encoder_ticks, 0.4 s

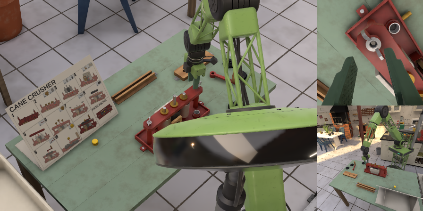R joints -5 40 110 0 30 81, 807 70 154, -1 0 -100, -97 -24 1, 40. Torso joints 716. Base. Camera -494 407 1499, 66 -10 -74, -14 -99 1
1988,2508,3296,2050,2392,2969,40,716,0,0,2048

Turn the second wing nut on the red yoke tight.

1991,2527,3245,2048,2425,2886,40,716,0,0,2048
